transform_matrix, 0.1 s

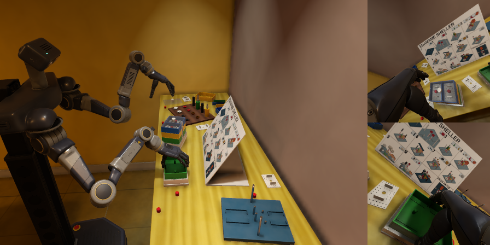R 584 -148 64, 14 1 -99, 98 -14 14, 96, tips 15 -15 121, 21 104 125, 4 101 126, -12 101 122, -28 96 107. L 569 129 327, 0 0 -100, -100 0 0, 96, tips 15 12 123, 21 -106 124, 4 -106 125, -12 -107 122, -28 -104 102. Base. Camera 429 -1104 795, 18 87 -46, 98 -21 -2
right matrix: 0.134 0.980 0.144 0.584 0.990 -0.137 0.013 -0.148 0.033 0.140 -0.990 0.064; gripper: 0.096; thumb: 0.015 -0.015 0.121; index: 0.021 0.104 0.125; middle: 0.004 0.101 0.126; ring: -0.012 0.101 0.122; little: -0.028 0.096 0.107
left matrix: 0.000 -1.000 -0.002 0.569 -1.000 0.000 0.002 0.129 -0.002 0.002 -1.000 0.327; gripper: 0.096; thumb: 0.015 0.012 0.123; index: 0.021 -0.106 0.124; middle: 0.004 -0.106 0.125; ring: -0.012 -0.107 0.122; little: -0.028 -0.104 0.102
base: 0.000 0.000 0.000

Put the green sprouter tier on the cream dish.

right matrix: 0.136 0.981 0.142 0.584 0.990 -0.139 0.012 -0.149 0.032 0.139 -0.990 0.062; thumb: 0.015 -0.016 0.120; index: 0.021 0.105 0.125; middle: 0.004 0.101 0.125; ring: -0.012 0.102 0.122; little: -0.028 0.098 0.106
left matrix: 0.000 -1.000 -0.001 0.569 -1.000 0.000 0.001 0.129 -0.001 0.001 -1.000 0.327
